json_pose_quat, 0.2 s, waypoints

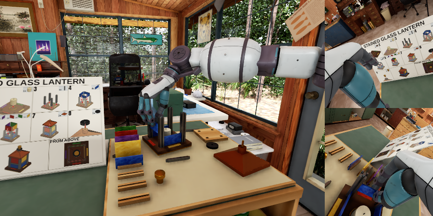R 817 -287 108, 0 7 -100, 16 98 7, 0, tips 22 49 153, 34 66 155, 9 68 154. L 740 171 348, 0 0 -100, -100 0 0, 119, tips 22 14 152, 30 -130 154, 6 -130 154. Base. Camera 319 20 311, 79 -55 -26, -57 -82 0
{"right": {"position": [0.817, -0.287, 0.108], "rotation": [0.004, -0.082, -0.996, -0.034], "gripper": 0.000, "thumb": [0.022, 0.049, 0.153], "index": [0.034, 0.066, 0.155], "middle": [0.009, 0.068, 0.154]}, "left": {"position": [0.740, 0.171, 0.348], "rotation": [0.000, 0.707, -0.707, 0.000], "gripper": 0.119, "thumb": [0.022, 0.014, 0.152], "index": [0.030, -0.130, 0.154], "middle": [0.006, -0.130, 0.154]}, "base": [0.000, 0.000, 0.000]}

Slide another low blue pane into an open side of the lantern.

{"right": {"position": [0.817, -0.287, 0.084], "rotation": [0.005, -0.082, -0.996, -0.039], "thumb": [0.024, 0.064, 0.147], "index": [0.032, 0.057, 0.151], "middle": [0.008, 0.061, 0.151]}, "left": {"position": [0.739, 0.170, 0.348]}}
